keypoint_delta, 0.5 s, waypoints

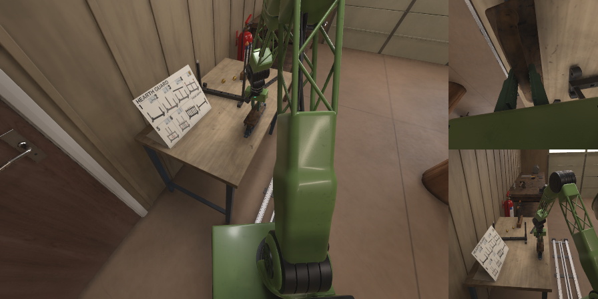R 183 631 795, 12 99 8, -89 7 45, 21. Base. Camera 1487, 0 78 62, 100 0 0

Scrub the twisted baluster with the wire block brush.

R516505528480502508518499489 B501500499
